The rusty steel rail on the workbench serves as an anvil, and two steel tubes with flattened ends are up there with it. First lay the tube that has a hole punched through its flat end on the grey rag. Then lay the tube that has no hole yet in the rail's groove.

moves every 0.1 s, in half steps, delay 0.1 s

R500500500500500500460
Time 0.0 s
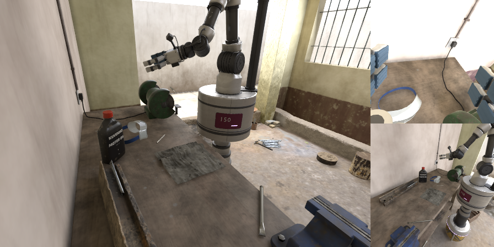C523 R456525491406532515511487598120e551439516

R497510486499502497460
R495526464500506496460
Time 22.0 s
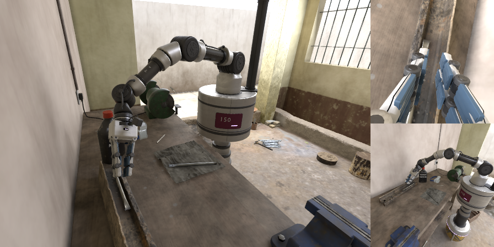C523 R451593377509574434418467453020e498507469

R537454552508502490540
R548452563511502489539
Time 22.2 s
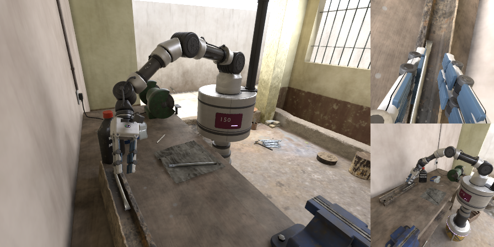C523 R454589382510576436417471452036e500497471

R550456562511502489500
R545464553508502490500
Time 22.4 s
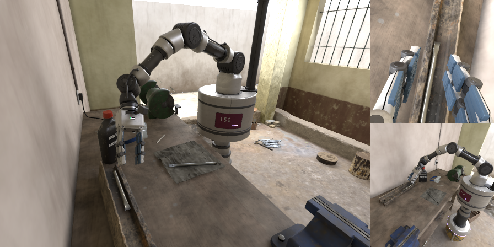C523 R459584388512577438416475452053e502488474

R528480533
hold
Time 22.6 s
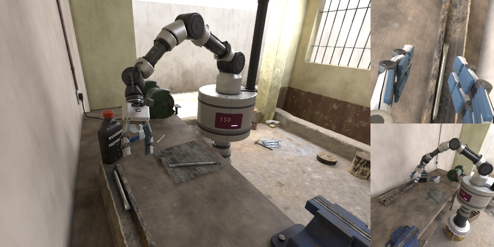C523 R462582392514578439415478452067e503484476

R502502501503498499500
R501502498
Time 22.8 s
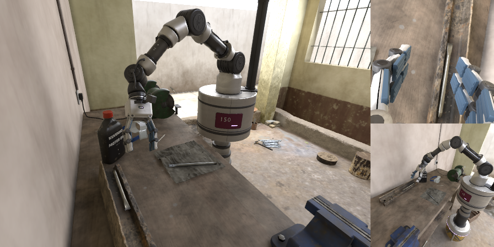C523 R463581394514578440414479453070e504482476

hold
hold
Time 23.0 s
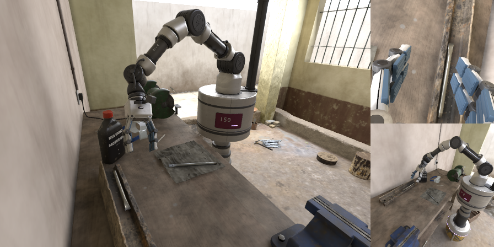C523 R463581394515579440415480452070e504483476

R500500500
hold
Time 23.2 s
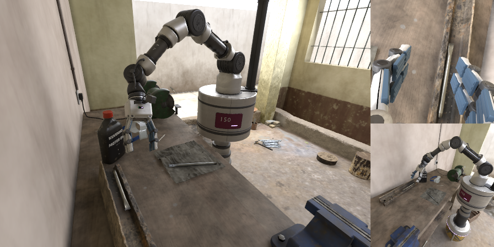C523 R463581394515579440415480452070e504483476

hold
hold
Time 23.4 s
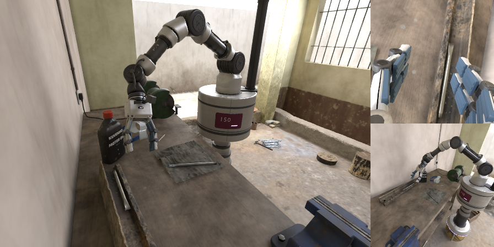C523 R463581394515579440415480452070e504483476

hold
hold
